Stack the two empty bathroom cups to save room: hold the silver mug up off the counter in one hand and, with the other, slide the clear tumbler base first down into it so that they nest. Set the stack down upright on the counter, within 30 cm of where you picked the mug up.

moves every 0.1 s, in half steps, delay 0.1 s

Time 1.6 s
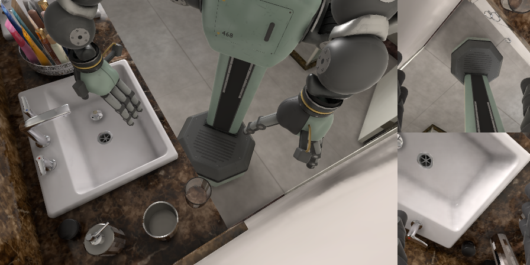C562 R449625336500600499593500463126t500425645i523574647m500574647r477574647e430541408 L553610303500600501407500537126t500576645i523426647m500426647r477426647e622528335

R502538501e501542496 L502538501e497540498
R503540502e501540496 L502540501e497542498
R503538502e502540497 L502538501e497542498
R501538503e502542497 L502540504e497542498
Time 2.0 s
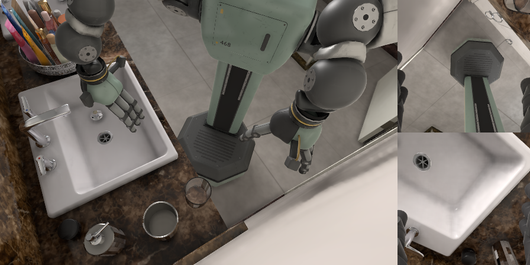C562 R449634336500600499593500463126t500425645i523574647m500574647r477574647e430550408 L552619303500600501407500537126t500576645i523426647m500426647r477426647e622537334

R501538503e501542496 L502540504e497542498
R501540503e501542496 L502540501e497540498
R502538501e501540496 L502538501e496540499
R502538501e501540496 L502538501e497540498
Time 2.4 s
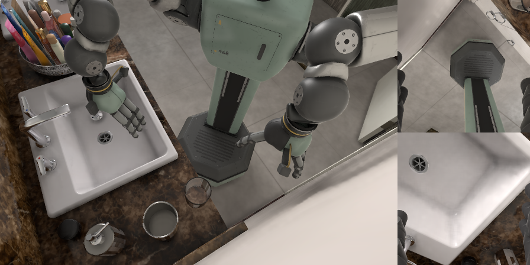C562 R449643336500600499593500463126t500425645i523574647m500574647r477574647e430559408 L553627303500600501407500537126t500576645i523426647m500426647r477426647e622546334

R502536501e502540497 L501536503e497540498
R502536501e502540497 L501536503e496540499
R501540503e502542497 L502540501e497542498
R501538503e502542497 L502540501e498542499
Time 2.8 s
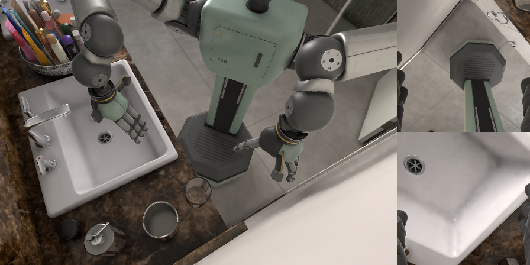C562 R449651336500600499593499463126t500425645i523574647m500574647r477574647e430568408 L552636303500600501407500537126t500576645i523426647m500426647r477426647e621554335

R502532501e504540498 L503534502e496540502
R503522502e504532498 L502522504e495532504
R503512502e502518497 L501512503e496518502
hold
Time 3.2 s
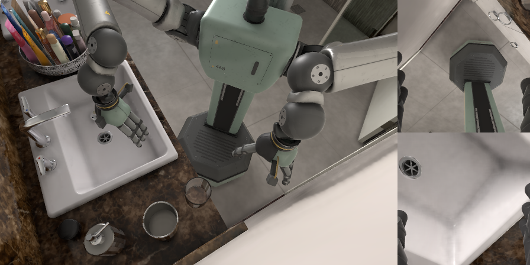C562 R449658336500600499593500463126t500425645i523574647m500574647r477574647e431576408 L553642303500600501407500537126t500576645i523426647m500426647r477426647e621562335

hold
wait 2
R501500503
Rt500502500i500498500m500498500r500498500 L499500502t500497500i500503500m500503500r500503500
R503498499497498501500t500504500i500499500m500499500r500499500 L493500500497498501500t500494500i500506500m500506500r500506500
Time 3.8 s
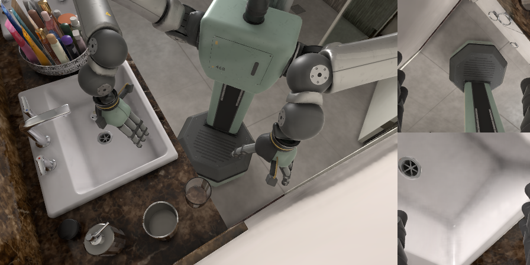C562 R449658336500600499593500463126t500425645i523573647m500573647r477573647e431576408 L552643303500600501407500537126t500575645i523427647m500427647r477427647e621563335

R506496494493494500500t500510504i500495502m500495502r500495502e502494508 L482500498493498503500t500491500i500509500m500509500r500509500
R511494490488490500500t500501500i500499500m500499500r500499500 L468502498491496503500t500492500i500504500m500504500r500504500
R515492488482486498500t500501500i500499500m500499500r500499500 L453506496486494503500t500491502i500504501m500504501r500504501
R518490483477480499500t500511502i500494501m500494501r500494501 L434508491482492505500t500502500i500501500m500501500r500501500
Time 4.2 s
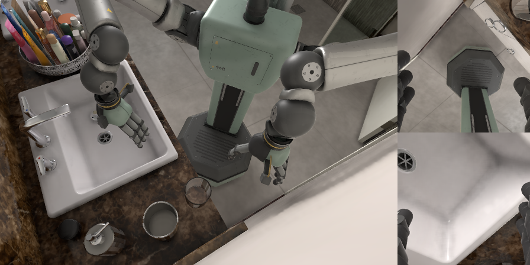C562 R451658334501600493595497468123t500430647i523570648m500570648r477570648e430576410 L547643302499600495406500535115t500567645i523434647m500434647r477434647e619563335

R518490480474478500500t500498498i500500499m500500499r500500499 L421508489478490507500t500500499i500504500m500504500r500504500
R521488478472476499500t500501500i500499500m500499500r500499500 L412510488475488510500t500499498
R522488476471474498500t500509501i500496501m500496501r500496501 L409512489473488509500t500497499
R522486476469474499500t500497498i500502499m500502499r500502499 L414510489474490507500t500489502i500505501m500505501r500505501
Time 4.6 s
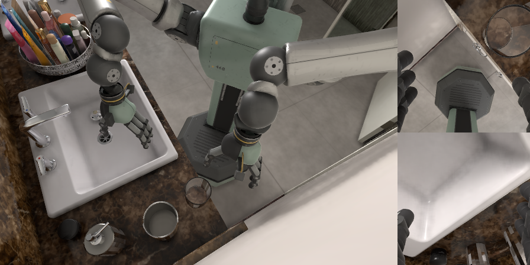C562 R455655328505596471599491488118t500433647i523568648m500568648r477568648e425580418 L527646298495597476403501526109t500565645i523438647m500438647r477438647e603563333

R522488476469476499500t500496498i500501499m500501499r500501499 L421510489476490508500t500501500i500499499m500499499r500499499
R525488476471476498500 L436510492480492509500t500499501i500500499m500500499r500500499
R526488474471476498500 L452508493486494507500t500503499i500498499m500498499r500498499e450502511
R525486473471476498500 L470504495491496503500e465500510
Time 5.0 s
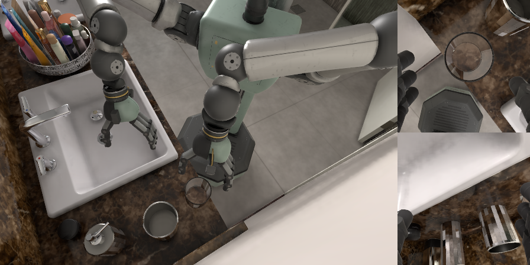C562 R460652322513587452599490509121t500430645i523569647m500569647r477569647e421586424 L512648296492592462402500520107t500563646i523438646m500438646r477438646e589563335

R525486473471474498500t500499500 L485500497493498503500
R523486472471474498500 L494500501
R526488471472476499500
R524488470472476499500
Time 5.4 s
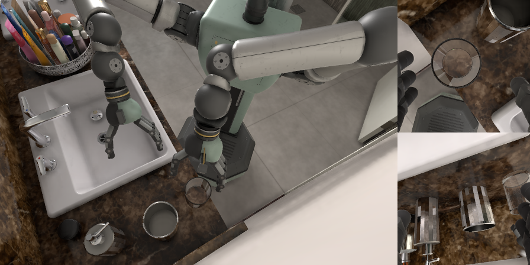C562 R464650316523577440596492527123t500429645i523569647m500569647r477569647e417591427 L509648295492591459402500519108t500564645i523438646m500438646r477438646e586563335

R522486474472476499500
R518488480475480498500
R514490485481486500500
R512494489488490500500
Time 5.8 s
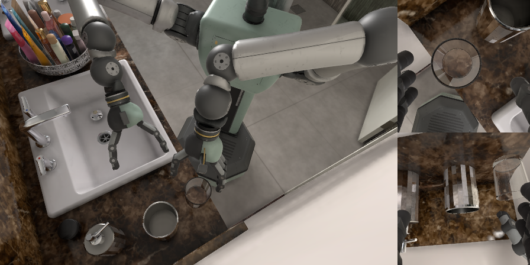C562 R469647310534564431590499543123t500429645i523569647m500569647r477569647e414598429 L509648295492591459402500519108t500564645i523438646m500438646r477438646e587563335

R509496494493494500500
R504498498
R503498499498500499500
hold
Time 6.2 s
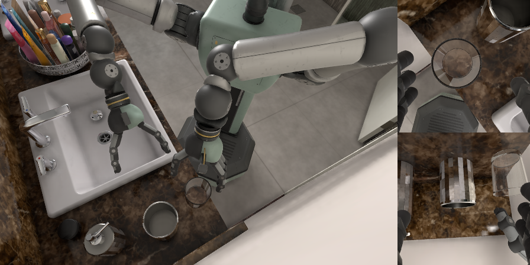C562 R469646309536561430589500546123t500429645i523569647m500569647r477569647e414599429 L509648295492591459402500519108t500564645i523438646m500438646r477438646e587563335

hold
hold
hold
R505498503 L506498502
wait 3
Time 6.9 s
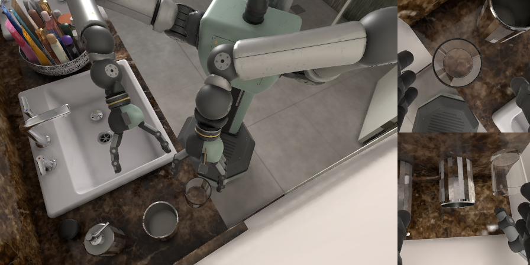C562 R470646309536561429589500546123t500429645i523569647m500569647r477569647e414599429 L510648295492591459402500519108t500564645i523438646m500438646r477438646e587563335

L504506498t500496500i500503500m500503500r500503500
L507516493t500493500i500506500m500506500r500506500
L510532488t500490500i500510500m500510500r500510500
L510546485t500490500i500511500m500511500r500511500
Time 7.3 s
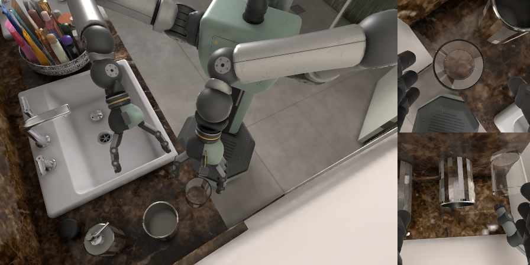C562 R470646309536561429589500546123t500429645i523569647m500569647r477569647e414599429 L510650294492591459402500519100t500560645i523442646m500442646r477442646e587564334

L508554484t500492500i500512500m500512500r500512500
L505552484t500494500i500512500m500512500r500512500
L504540491t500495500i500512500m500512500r500512500
R503496502 L502524497t500494500i500505500m500505500r500505500
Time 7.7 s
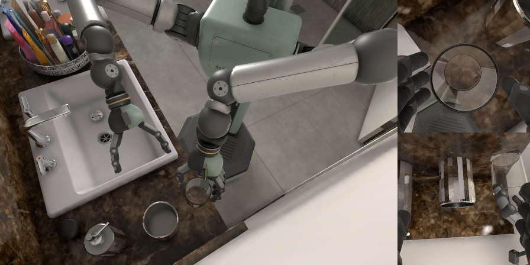C562 R470646309536561429589500546123t500429645i523569647m500569647r477569647e414599429 L511662290492591459402500519079t500551645i523455646m500455646r477455646e586568329

L502510501t500492500i500505500m500499500r500505500
R503498502 Lt500499500i500501500m500502500r500501500
Lt500494500i500504500m500507500r500504500
Lt500487499i500508499m500512499r500507499
Lt500485499i500509499m500512499r500508499
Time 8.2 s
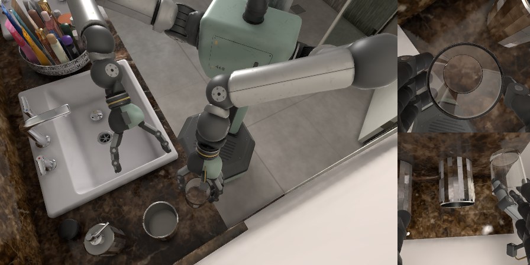C562 R470646309536561429589500546123t500429645i523569647m500569647r477569647e414599430 L511664290492591459402500519074t500549645i523460646m500457647r477461646e585570328

Lt500481499i500512499m500515499r500510499
Li500512499m500515499
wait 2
L502492501r500507500
L502482501
L502464501
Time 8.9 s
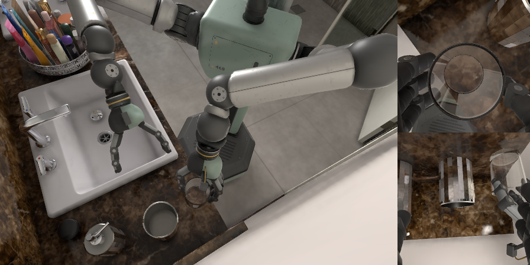C562 R470646309536561429589500546123t500429645i523569647m500569647r477569647e414599430 L511664290492591459402500519072t500548645i523462646m500458647r477465646e585570328

L500448500
R506498499 L497430498
R505502492 L492414497500502500500e499472535
R508510481 L486402496
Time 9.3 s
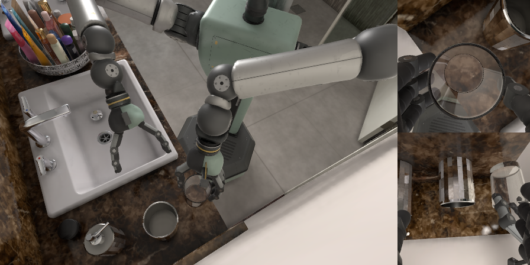C562 R470646309536561429589500546123t500429645i523569647m500569647r477569647e414599429 L511654290492591459402500519072t500548645i523462646m500458647r477465647e587566331

R512516470 L484396495498502499500
R518522454498500499500 L483396494500502500500
R522528440 L481394492500502500500
R525534433 L479394491500504500500
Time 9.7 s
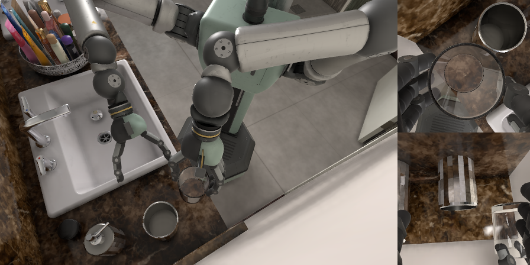C562 R472650302536561429589500546123t500429645i523569647m500569647r477569647e415597422 L507632288491591459402500521072t500548645i523462646m500459647r477465647e585560340

R525534433497500501500 L480396494
R524528441496500499500 L481396492499502502500
R519520455 L483404494497502501500
R512514470 L486416496498502499500
